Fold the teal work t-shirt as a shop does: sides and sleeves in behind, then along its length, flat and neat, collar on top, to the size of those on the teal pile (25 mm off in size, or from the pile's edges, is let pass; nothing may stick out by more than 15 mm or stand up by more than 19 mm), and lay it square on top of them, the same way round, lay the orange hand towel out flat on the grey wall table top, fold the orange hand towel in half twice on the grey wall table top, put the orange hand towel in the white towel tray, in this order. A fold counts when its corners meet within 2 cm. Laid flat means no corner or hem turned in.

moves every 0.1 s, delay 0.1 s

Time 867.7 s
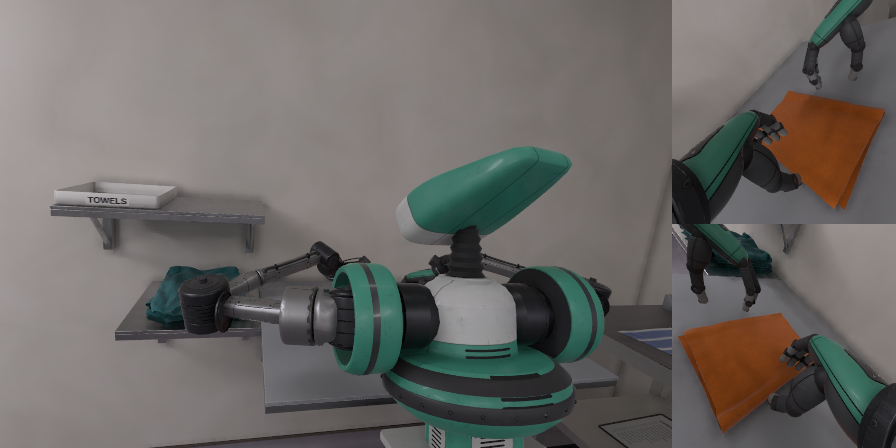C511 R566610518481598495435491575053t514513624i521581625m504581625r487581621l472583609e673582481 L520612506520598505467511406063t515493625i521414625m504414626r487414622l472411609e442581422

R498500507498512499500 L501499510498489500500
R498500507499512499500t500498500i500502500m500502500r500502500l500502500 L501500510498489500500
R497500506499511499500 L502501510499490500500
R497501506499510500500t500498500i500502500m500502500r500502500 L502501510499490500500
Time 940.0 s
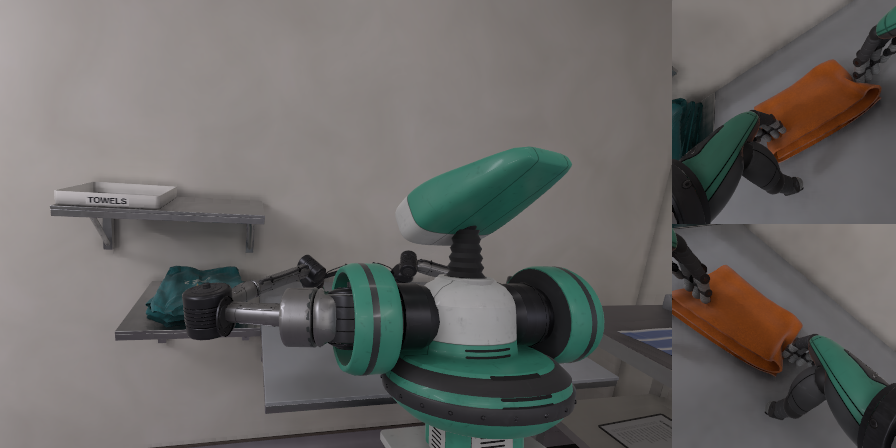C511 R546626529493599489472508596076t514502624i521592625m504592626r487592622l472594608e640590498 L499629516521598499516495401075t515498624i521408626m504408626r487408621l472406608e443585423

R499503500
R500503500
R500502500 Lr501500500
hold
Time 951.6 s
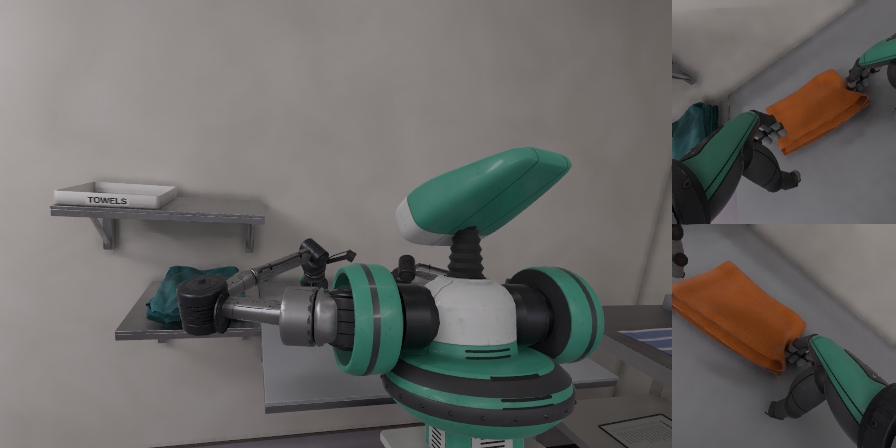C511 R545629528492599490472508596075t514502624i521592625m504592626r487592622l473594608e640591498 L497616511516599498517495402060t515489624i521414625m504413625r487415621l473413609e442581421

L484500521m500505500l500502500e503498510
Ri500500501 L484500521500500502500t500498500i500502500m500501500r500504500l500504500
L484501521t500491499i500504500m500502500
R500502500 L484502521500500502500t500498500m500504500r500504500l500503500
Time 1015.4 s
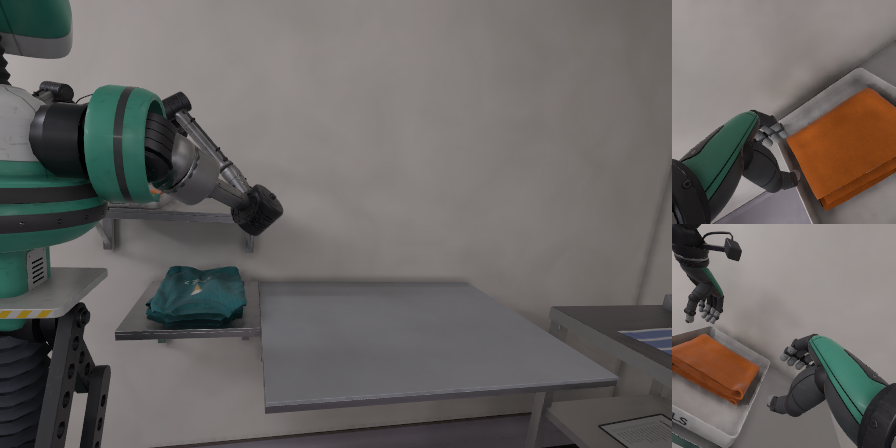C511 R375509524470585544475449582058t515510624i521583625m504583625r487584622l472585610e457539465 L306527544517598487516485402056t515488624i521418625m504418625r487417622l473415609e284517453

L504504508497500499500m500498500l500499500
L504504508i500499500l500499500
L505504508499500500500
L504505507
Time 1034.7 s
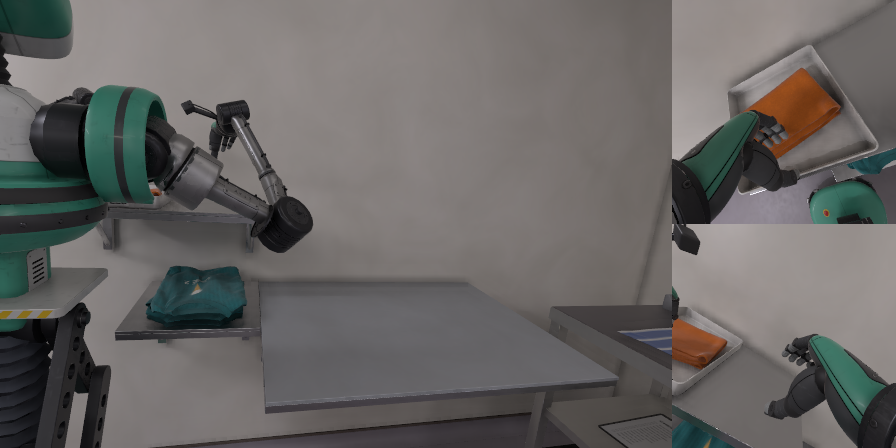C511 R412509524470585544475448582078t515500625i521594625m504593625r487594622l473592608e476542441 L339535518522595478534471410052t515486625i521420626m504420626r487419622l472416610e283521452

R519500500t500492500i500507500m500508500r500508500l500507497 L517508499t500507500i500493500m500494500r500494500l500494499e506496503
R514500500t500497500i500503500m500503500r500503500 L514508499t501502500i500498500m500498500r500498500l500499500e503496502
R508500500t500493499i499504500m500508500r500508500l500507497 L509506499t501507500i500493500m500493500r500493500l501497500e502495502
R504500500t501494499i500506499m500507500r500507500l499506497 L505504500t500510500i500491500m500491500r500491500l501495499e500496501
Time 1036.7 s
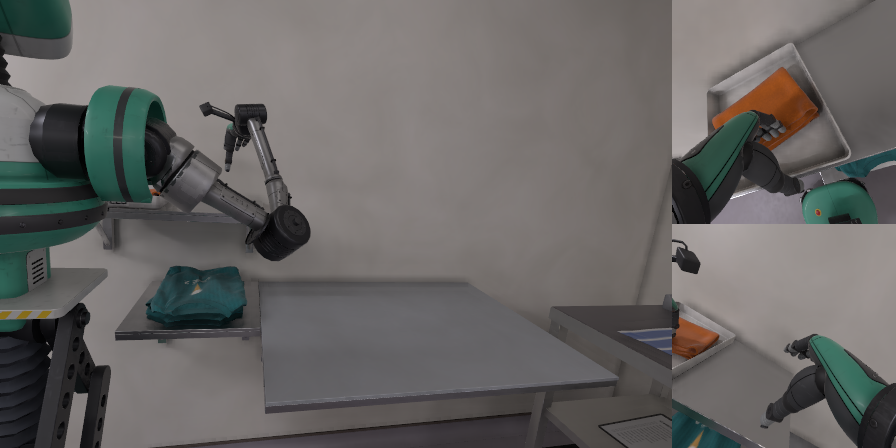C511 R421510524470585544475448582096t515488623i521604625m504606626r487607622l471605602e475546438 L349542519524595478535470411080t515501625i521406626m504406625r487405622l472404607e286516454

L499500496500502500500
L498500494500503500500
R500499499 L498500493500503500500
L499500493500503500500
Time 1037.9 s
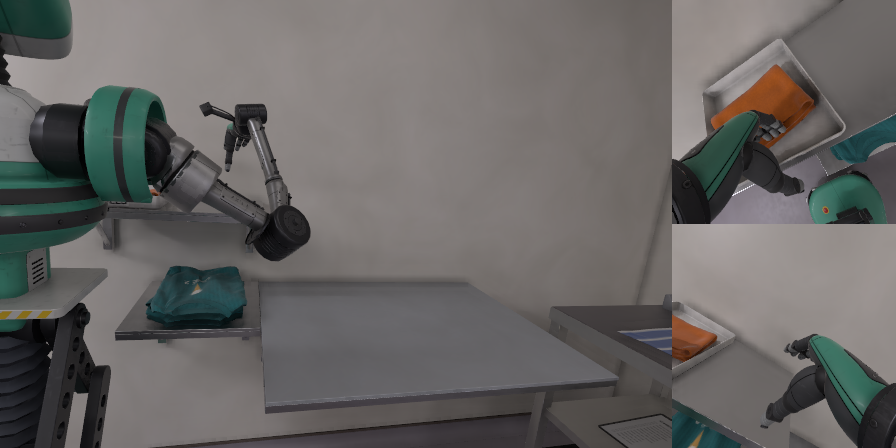C511 R421510524470585544475448582096t515488623i521604625m504606626r487607622l471605602e475546438 L348542512520595475523471407080t515501625i521406626m504406625r487405622l472404607e281518452

L498499494500504500500
L498499495500503500500
L499499496500502500500
L500500496500502500500
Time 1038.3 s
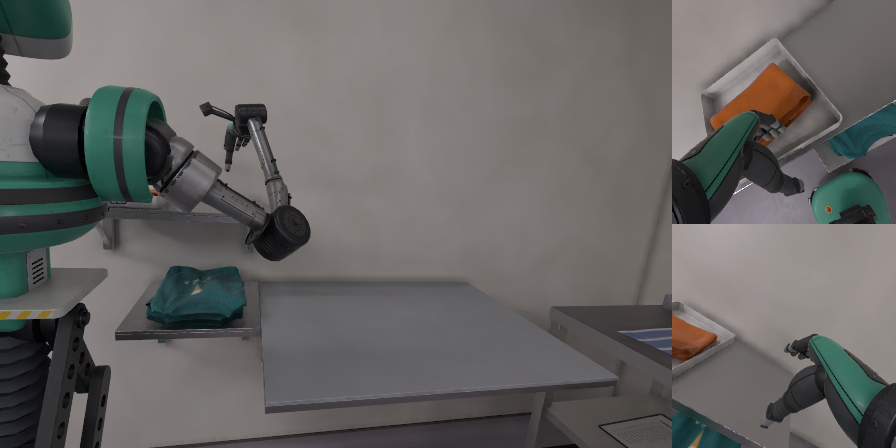C511 R421510524470585544475448582096t515488623i521604625m504606626r487607622l471605602e475546438 L347542510519595474519471406080t515501625i521406626m504406625r487405622l472404607e279519451

hold
hold
L499499500
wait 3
L500498500
L501495501
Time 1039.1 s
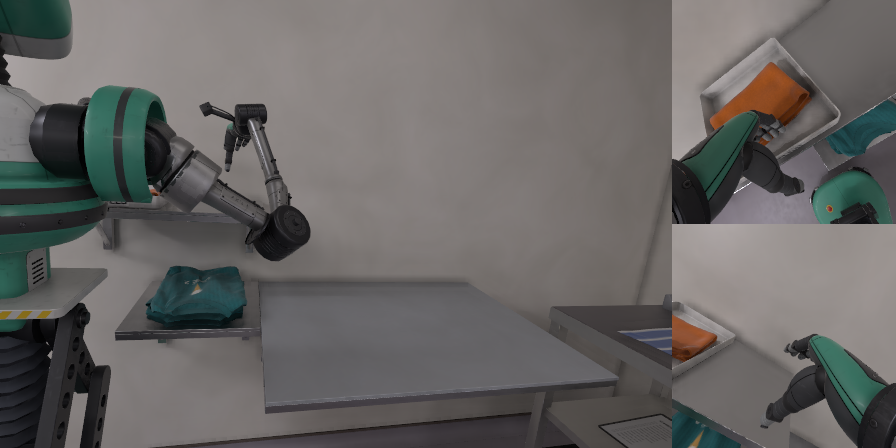C511 R421510524470585544475448582096t515488623i521604625m504606626r487607622l471605602e475546438 L347542509518595474517471406080t515501625i521406626m504406625r487405622l472404607e278519450

L502491503500499500500
L503490505500498500500
L505492508500496500500
L507494512500495500500
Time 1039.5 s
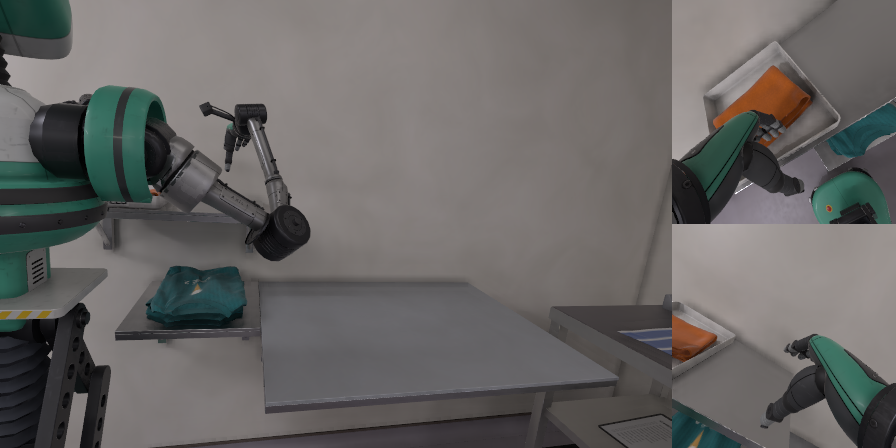C511 R421510524470585544475448582096t515488623i521604625m504606626r487607622l471605602e475546438 L347539510519595474518471406080t515501625i521406626m504406625r487405622l472404607e280517451

L509496514500494500500
L510498515500494500500e513487506
L510500515500494500500e511483505
L510500514500494500500e511486504
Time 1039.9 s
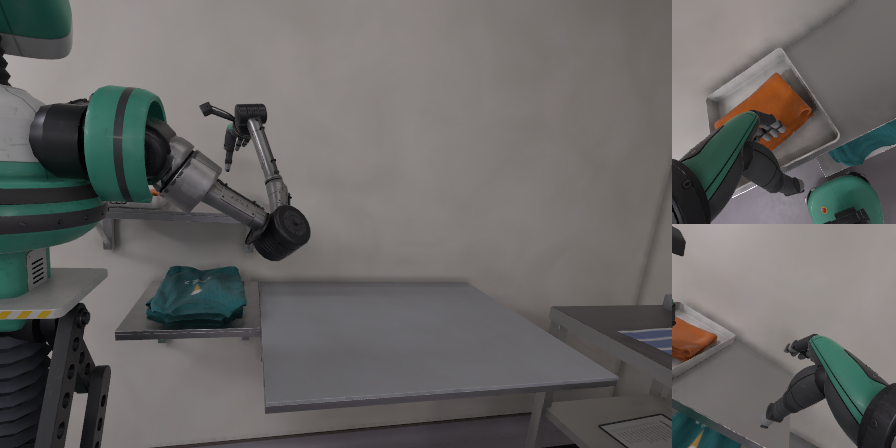C511 R421510524470585544475448582096t515488623i521604625m504606626r487607622l471605602e475546438 L351538516521595475525470408080t515501625i521406626m504406625r487405622l472404607e285514454

L509504511500495500500
L508506508500496500500
L505505506501497500500
L503503504501497500500
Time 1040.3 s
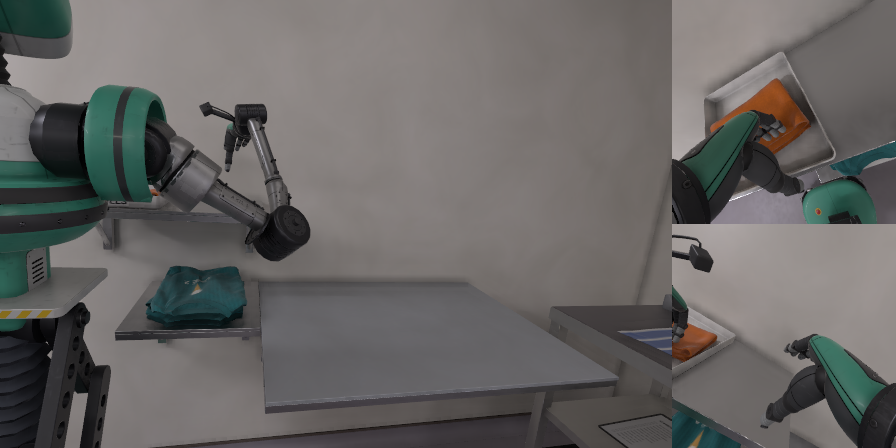C511 R421510524470585544475448582096t515488623i521604625m504606626r487607622l471605602e475546437 L354539521522595476532470410080t515501625i521406626m504406625r487405622l472404607e290511456

hold
L500500500
hold
hold
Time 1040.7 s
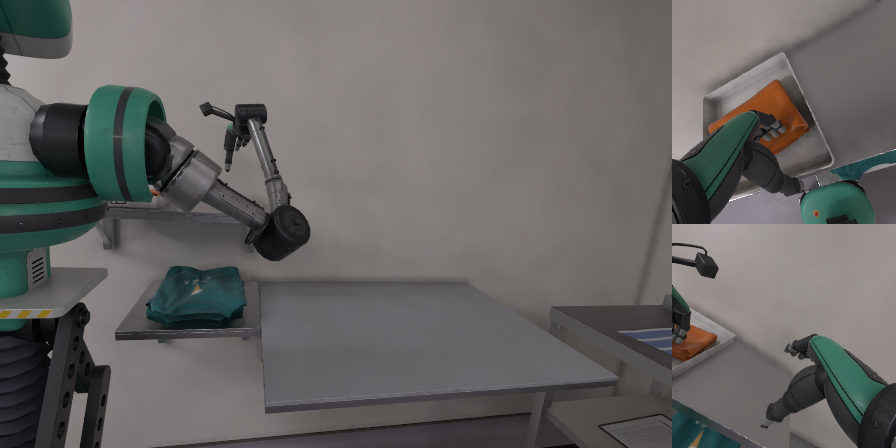C511 R421510524470585544475448582096t515488623i521604625m504606626r487607622l471605602e475546437 L355540522523595478534471411080t515501625i521406626m504406625r487405622l472404607e291511456

L500501500
L500502500
L500503500
L500503500
L500504500
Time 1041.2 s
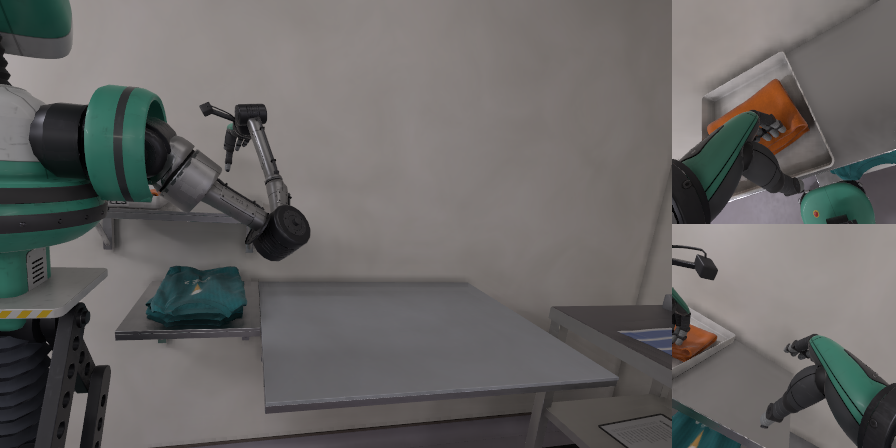C511 R421510524470585544475448582096t515488623i521604625m504606626r487607622l471605602e475546437 L355541522523595478534471411080t515501625i521406626m504406625r487405622l472404607e291511456

L500504500
L499504500
L499503500
L500504500
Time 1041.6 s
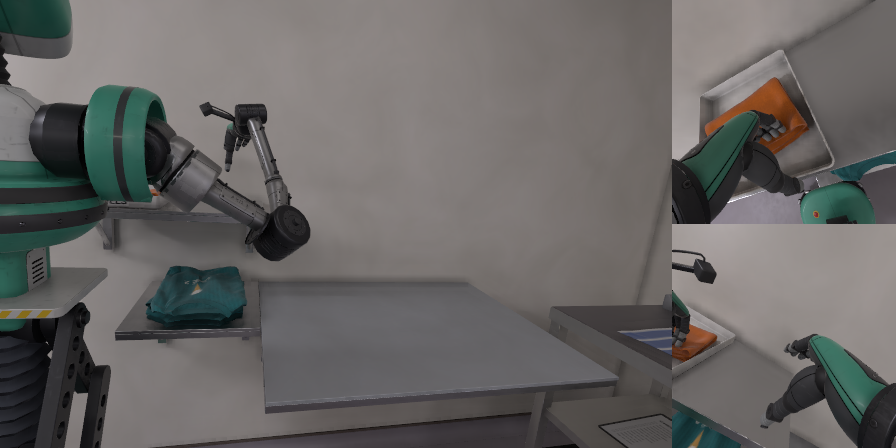C511 R421510524470585544475448582096t515488623i521604625m504606626r487607622l471605602e475546437 L355542522523595478534471411080t515501625i521406626m504406625r488405622l472404607e291512456

L500504500
L500504500m500499501
L500499500r500499500
L500499500
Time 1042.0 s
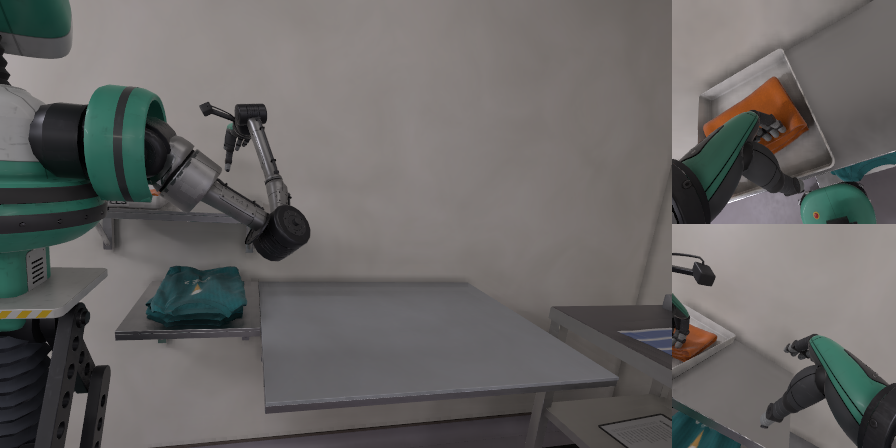C511 R421510524470585544475448582096t515488623i521604625m504606626r487607622l471605602e475546437 L355543522523595478534471411080t515501625i521406626m504406625r488406622l472404607e291513456

Li500499499
hold
hold
hold
L499500500499501499500
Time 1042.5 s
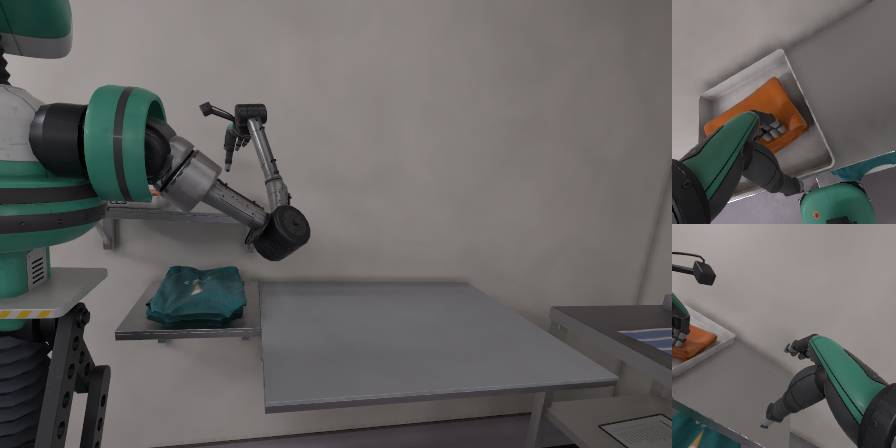C511 R421510524470585544475448582096t515488623i521604625m504606626r487607622l471605602e475546437 L355543522523595478534471411080t515501625i521406625m504406626r488405622l472404607e291512456

L499500499
L499501498500502500500m500499500
L499501497500502500500
L499501495500503500500
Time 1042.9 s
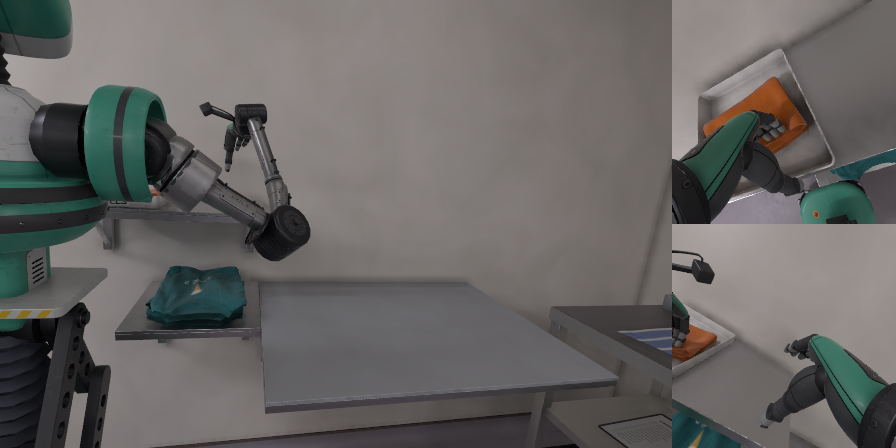C511 R421510524470585544475448582096t515488623i521604625m504606626r487607622l471605602e475546437 L355542521523595477533471410080t515501625i521405625m504406626r488405622l472404607e290513456

L499500494499503500500i499500501m499499500
L499500494499503500500i499501501m499499499r499500499
L498500494499503500500
L498501493500504500500m500500499
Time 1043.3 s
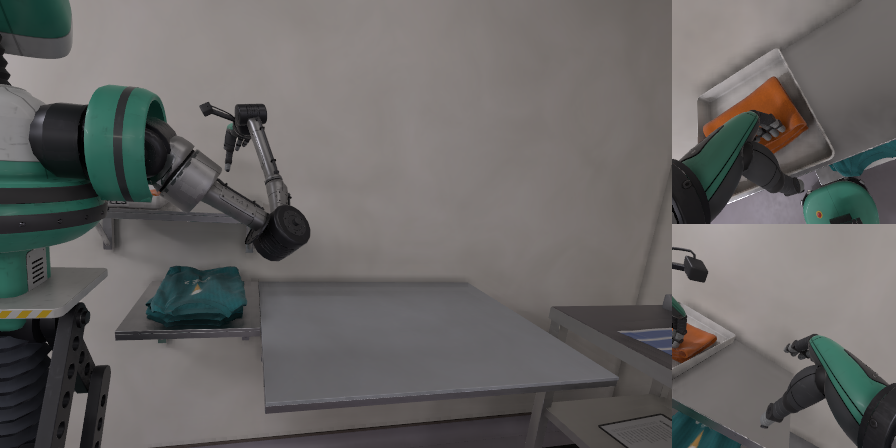C511 R421510524470585544475448582096t515488623i521604625m504606626r487607622l471605602e475546437 L355542520522595477529471409081t515501625i521405625m504405625r488404621l472404607e289513455

L498500493500504499500i500501500
L499500493499504499500r500501501
L499500494499504500500m500500501
L499501494499504500500i501501500m500501501
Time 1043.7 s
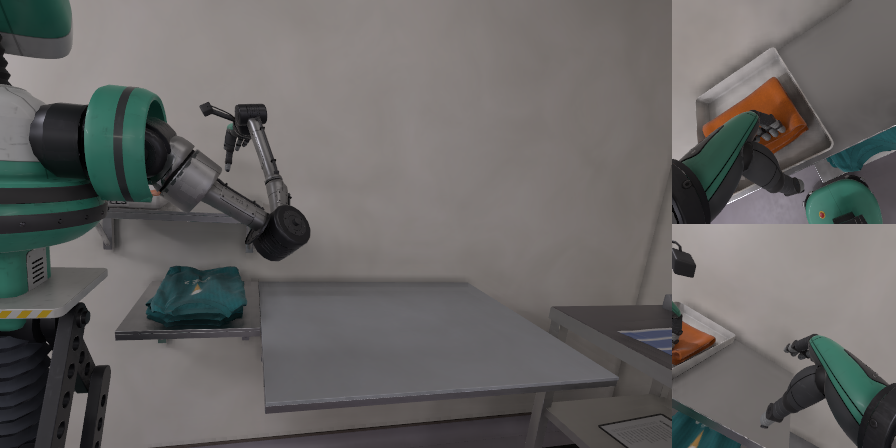C511 R421510524470585544475448582096t515488623i521604625m504606626r487607622l471605602e475546437 L354542517521595476524471407081t515501625i520406626m504405624r487404621l472404607e286514454

L499501494500504500500
L499500494500503500500r501501500
L499500494500503500500
L499500494499503500500
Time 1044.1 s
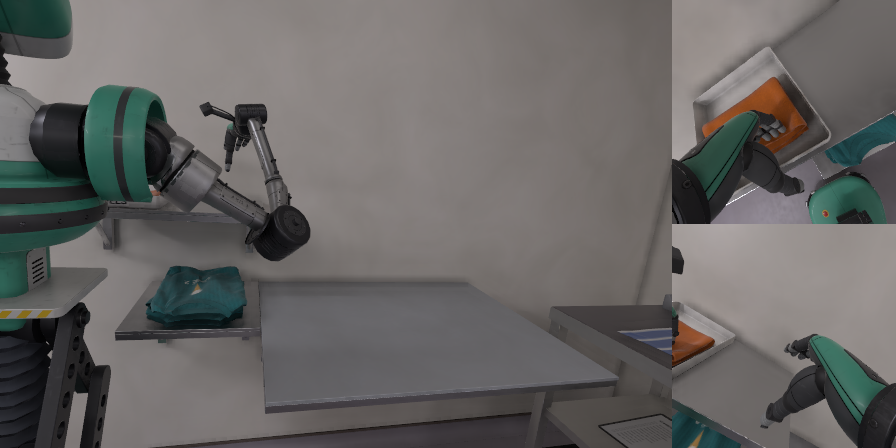C511 R421510524470585544475448582096t515488623i521604625m504606626r487607622l471605602e475546437 L353543515519595475519471406080t515501625i521406625m504406625r487405622l472404607e284515454

L499501495499503500500m500500501
hold
L500500498
hold
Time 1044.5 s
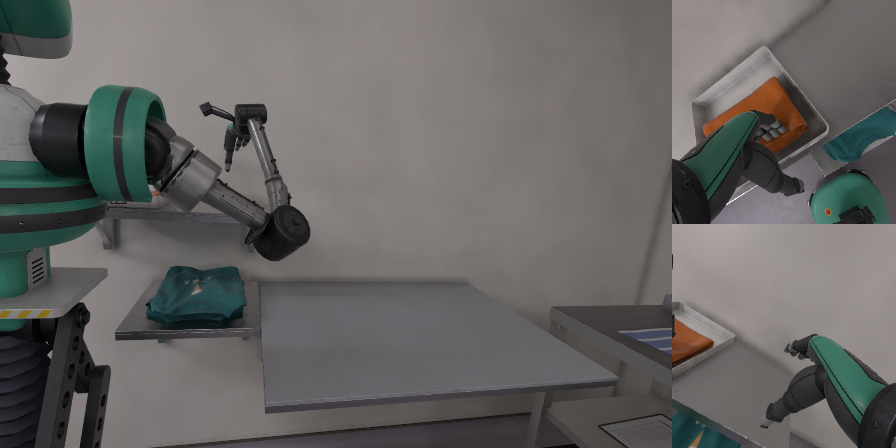C511 R421510524470585544475448582096t515488623i521604625m504606626r487607622l471605602e475546437 L353543513518595474516471406080t515501625i521406625m504406626r488405621l472404607e283515453

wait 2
Lm500500499r499500501
L500499500
L500497500i499500500
L499494500
L498490499
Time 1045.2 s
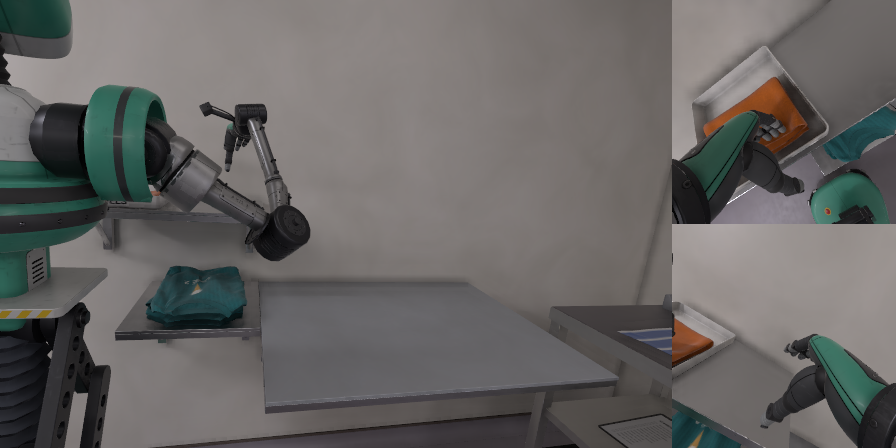C511 R421510524470585544475448582096t515488623i521604625m504606626r487607622l471605602e475546437 L353542513518595473516470406080t515501625i521406625m504406625r487405622l472404607e283515453

L494489498r500501499
L489491497i501500500r500500499
L482494496
L475495495
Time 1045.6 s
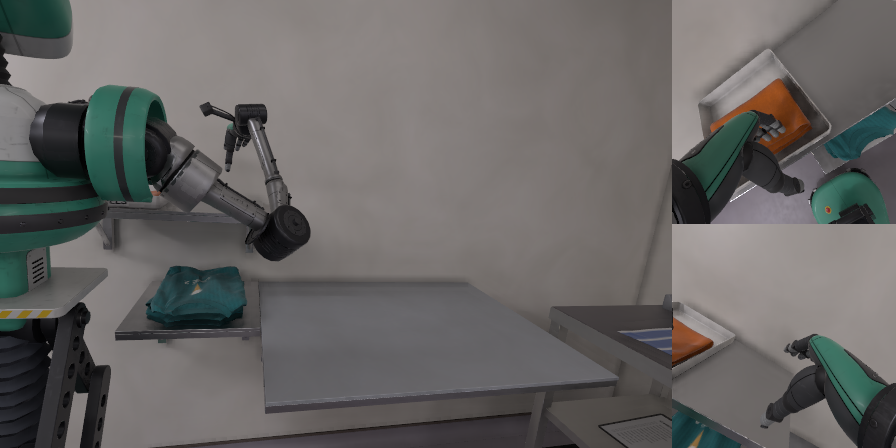C511 R422510524470585544475448582096t515488623i521604625m504606626r487607622l471605602e475546437 L351538512518595473516470406080t515501625i521406625m504406625r487406622l472404607e282513453

L472496494
L472498494
L473499494e479501488
L474500494e479500487
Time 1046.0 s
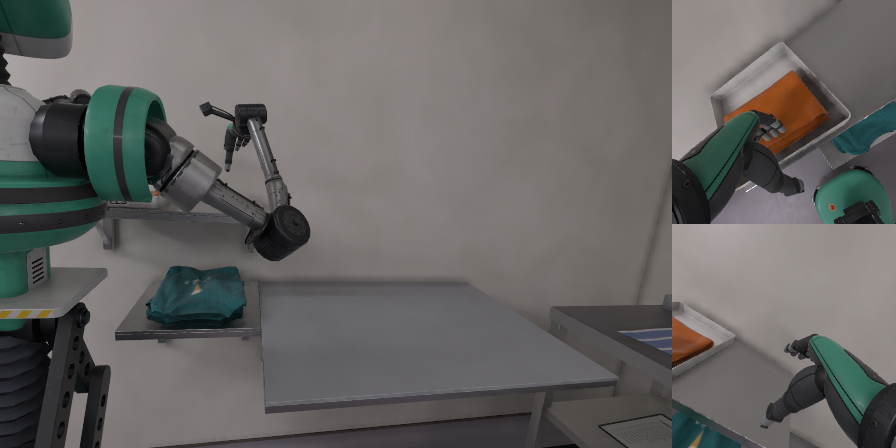C511 R421510524470585544475448582096t515488623i521604625m504606626r487607622l471605602e475546437 L341537510519595473516470406080t515501625i521406625m504406625r487405621l472404607e274514449

L475502494
L477503494
L480505495500500500500
L484505497
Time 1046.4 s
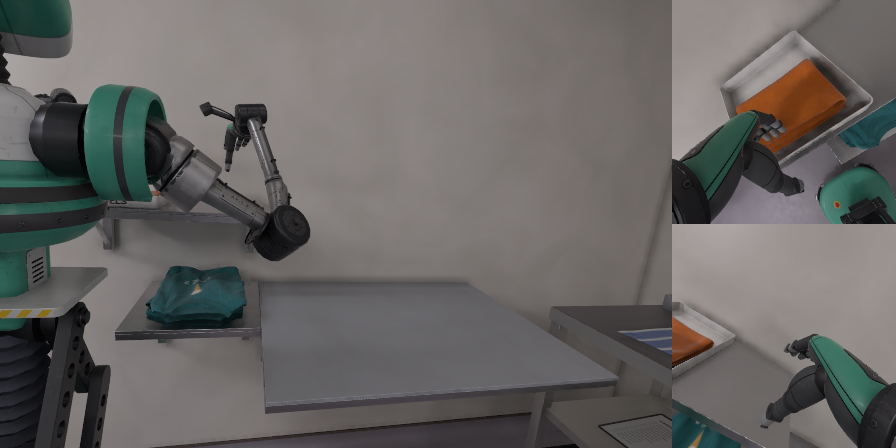C511 R421510524470585544475448582096t515488623i521604625m504606626r487607622l471605602e475546437 L331538507519595473516470406080t515501625i521406625m504406625r487405621l472404607e266515443

L489506498
L493505499
L497504499
hold
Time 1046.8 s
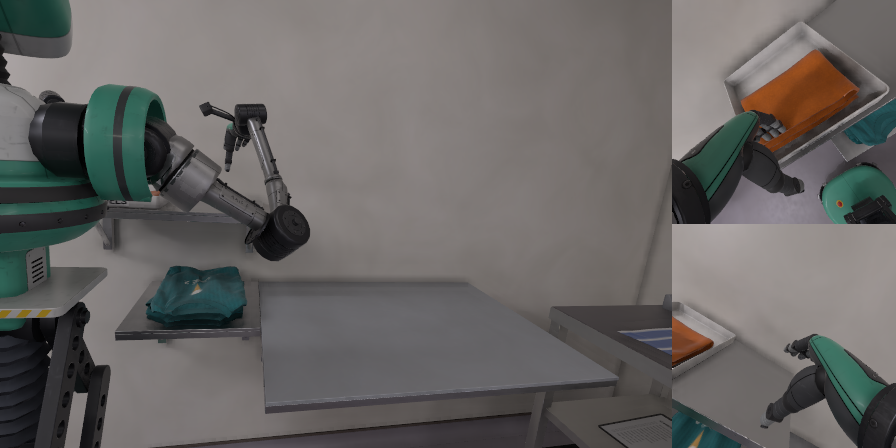C511 R421510524470585544475448582096t515488623i521604625m504606626r487607622l471605602e475546437 L326540506519595473516470406080t515501625i521406625m504406625r487405621l472404607e263517440

hold
hold
L500499499
L500499497
L500499496
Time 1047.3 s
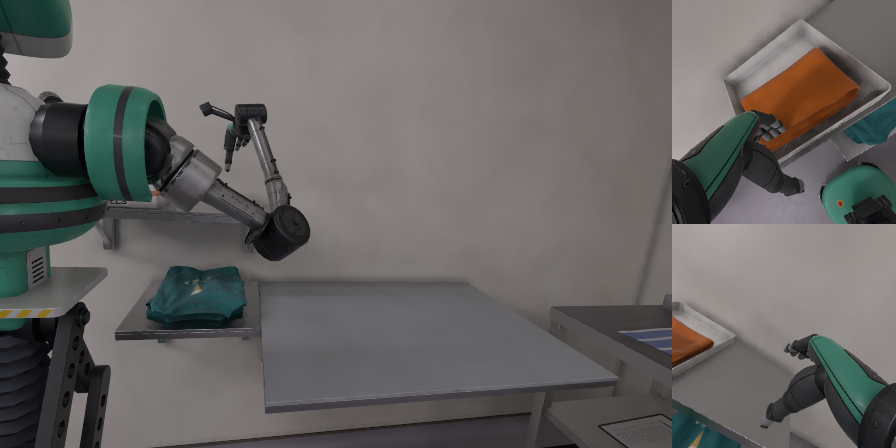C511 R421510524470585544475448582096t515488623i521604625m504606626r487607622l471605602e475546437 L325540505519595473516470406080t515501625i521406625m504406625r487405621l472404607e262517440

L501499495
L501499495
L501499496
L500500497
